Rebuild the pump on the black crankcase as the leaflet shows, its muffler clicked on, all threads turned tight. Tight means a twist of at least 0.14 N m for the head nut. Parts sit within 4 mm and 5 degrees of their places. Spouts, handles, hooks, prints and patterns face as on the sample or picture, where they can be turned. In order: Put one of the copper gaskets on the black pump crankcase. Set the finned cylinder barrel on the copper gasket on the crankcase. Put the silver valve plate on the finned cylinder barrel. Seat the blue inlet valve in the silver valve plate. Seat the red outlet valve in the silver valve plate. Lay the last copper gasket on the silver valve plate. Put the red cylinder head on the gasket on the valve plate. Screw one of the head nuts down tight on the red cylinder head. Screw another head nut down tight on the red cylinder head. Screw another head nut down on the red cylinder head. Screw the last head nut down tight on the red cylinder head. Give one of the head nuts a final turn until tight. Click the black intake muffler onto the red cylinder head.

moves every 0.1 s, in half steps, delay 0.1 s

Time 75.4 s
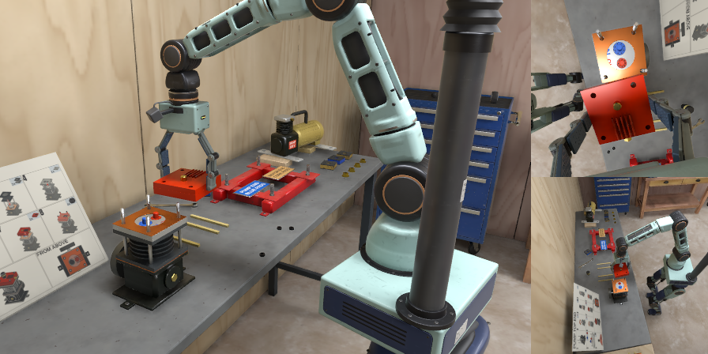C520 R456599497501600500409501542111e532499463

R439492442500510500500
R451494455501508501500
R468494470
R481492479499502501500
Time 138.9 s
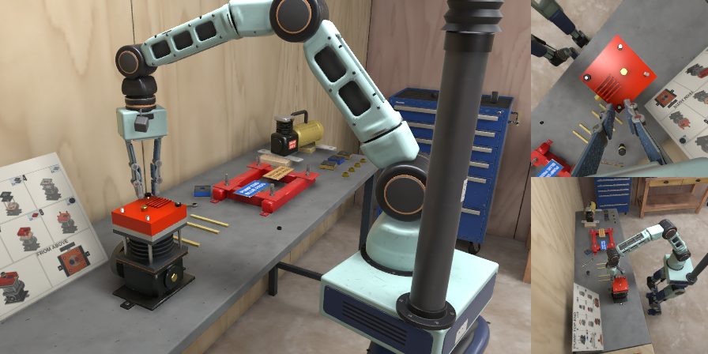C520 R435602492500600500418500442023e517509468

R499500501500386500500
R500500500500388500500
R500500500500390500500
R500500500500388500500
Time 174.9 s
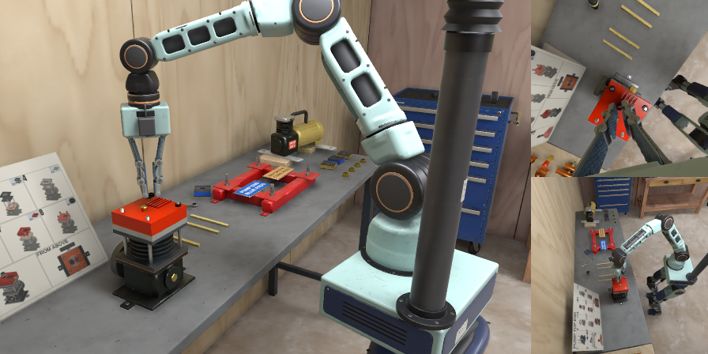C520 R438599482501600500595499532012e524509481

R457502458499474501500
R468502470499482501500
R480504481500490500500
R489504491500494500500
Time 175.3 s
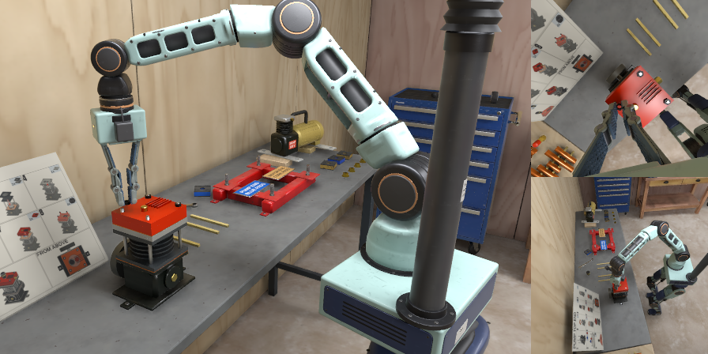C520 R428599472501600500586499551012e514515479

hold
hold
hold
hold
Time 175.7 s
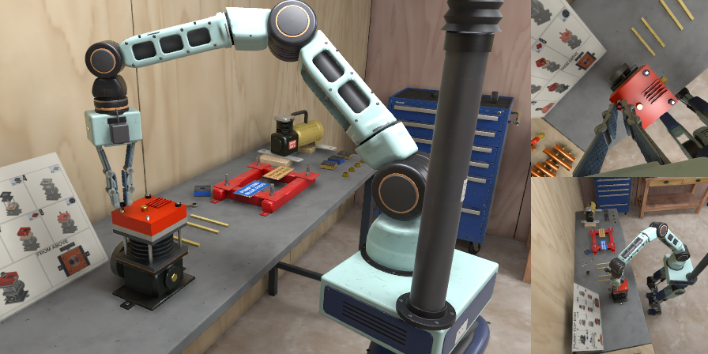C520 R427600472501600500585499553012e513516479

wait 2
R500502503500500503500
R498506504
R498508504
R498510504499500501500
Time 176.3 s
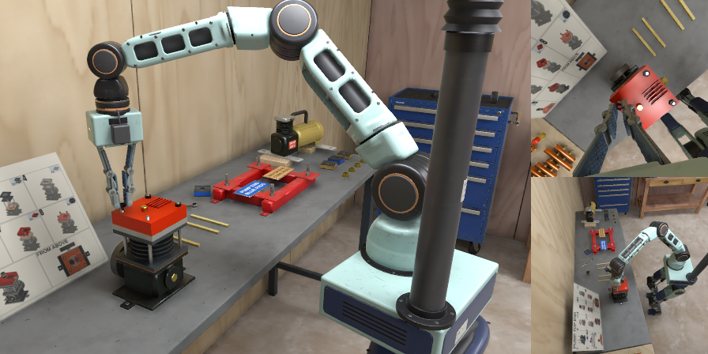C520 R427600472500600500585500553012e514515479

R499508501
R500506500
hold
hold
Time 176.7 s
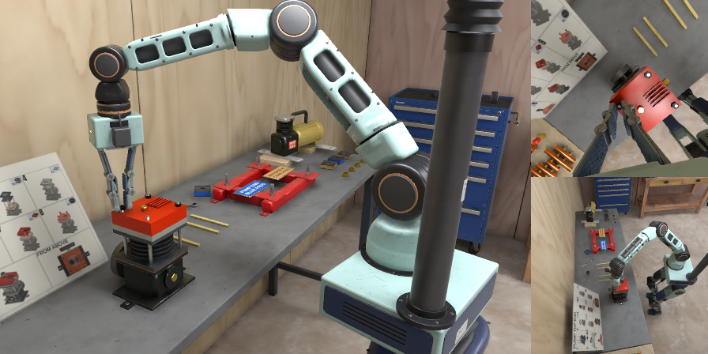C520 R427602472499600499585501553012e514516480

hold
R501502499500534500500
R501502499500568500500
R501502499499588499500
R501502499499598499500
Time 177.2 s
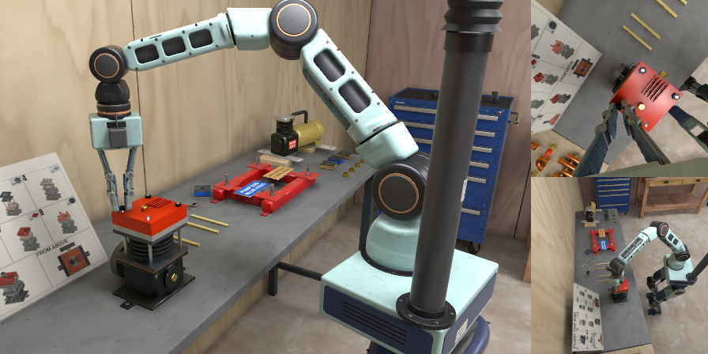C520 R427602472499600499595501531012e514515478

R501502499499602499500
R501502499497604500500
R503502500497604500500
R503502500499606499500
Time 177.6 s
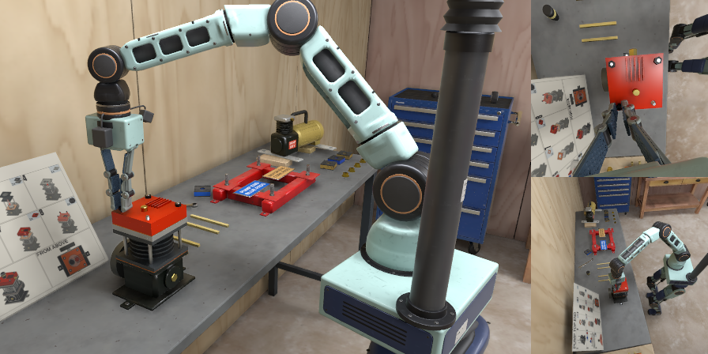C520 R427602472499600499586501449012e514512472

R503502500499604499500e497498484
R503502500499604499500
R503502500499604499500
R504502499499604499500
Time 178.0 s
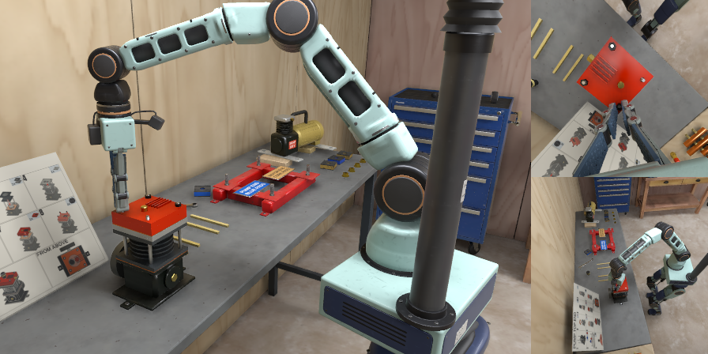C520 R427602473499600500526500404012e513511468

R504502499497604500500
R503502497497604500500
R503502497496606498500
R503502497496604498500
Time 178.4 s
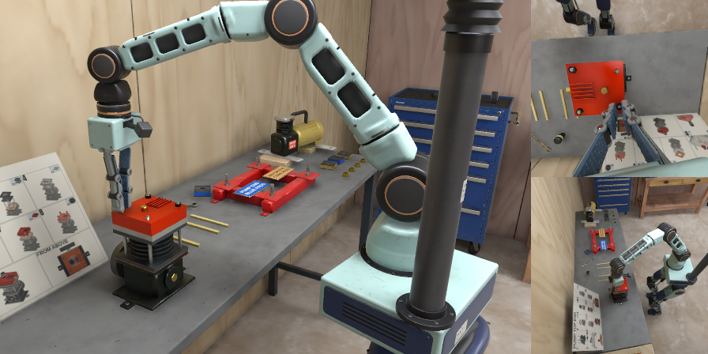C520 R427602473499600500460499408012e513511464

R503502497499602499500
R503502497499604499500
R503502497497604500500
R503502497497604500500
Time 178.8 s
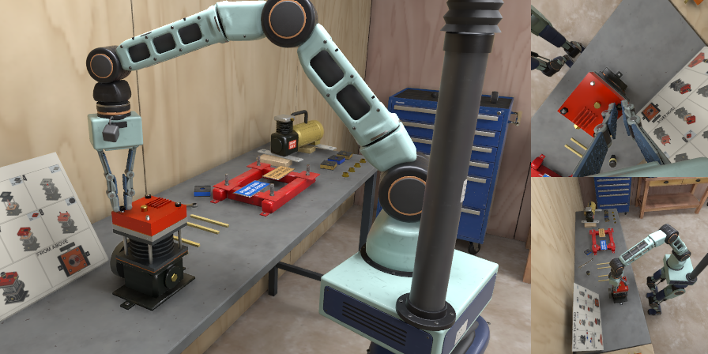C520 R427602473499600500407499463012e512510460

R503502497499604499500
R502502496499604499500
R502502496497604500500
R502502496497602500500
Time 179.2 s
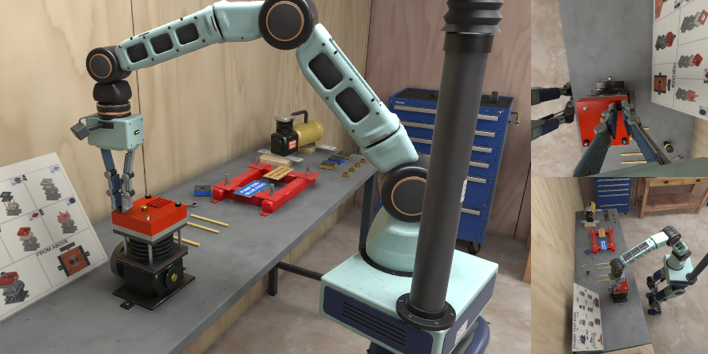C520 R427602473499600500408499539012e511510455

R502502496497594500500
R500502497499578499500
R500502497499548499500
R500502497499518499511
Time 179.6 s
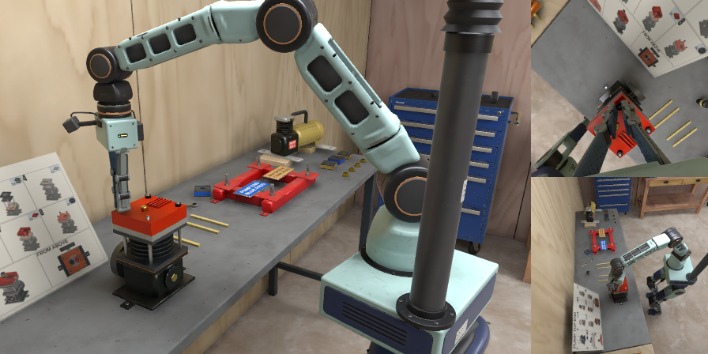C520 R427602473499600500452500588012e510510451

R500502497499500499500
R501502499500488500500
R501500501501460501500
R501498501500430500500
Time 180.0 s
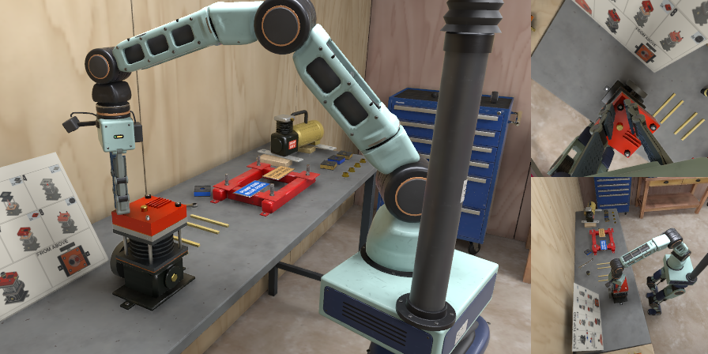C520 R427603472500600499457500590023e510511451

R500498500500408500500
R499500501500394500500
R500500500501390501500
R500500500501386501500
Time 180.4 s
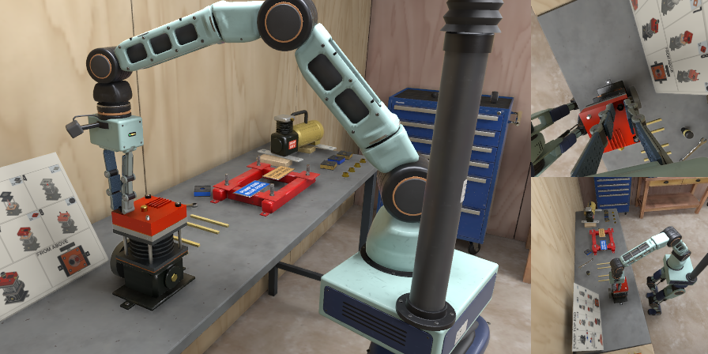C520 R427602472500600499412500547023e511510455

R499498499503388500500
R499500501501390499500
R500500500501388499500
R500500500500388500500
